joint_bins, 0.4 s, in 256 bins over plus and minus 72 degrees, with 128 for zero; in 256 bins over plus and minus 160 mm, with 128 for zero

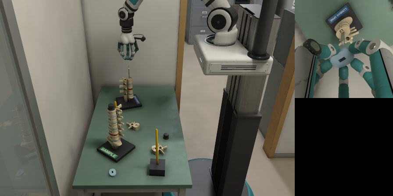R joints 29 37 104 0 38 -49, 523 -259 1067, 1 0 -100, 94 33 1, 28, tips 0 -26 146, 26 -9 146, 12 16 146, -12 16 146, -28 -9 146. Torso joints 888. Base. Camera 396 1250 1679, 1 -86 -51, -100 -1 0

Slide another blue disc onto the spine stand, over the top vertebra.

128 134 126 128 124 128 21 128 127 129 128 128 128 129 129 128 127 128 128 127 127 129 128 128 128 128
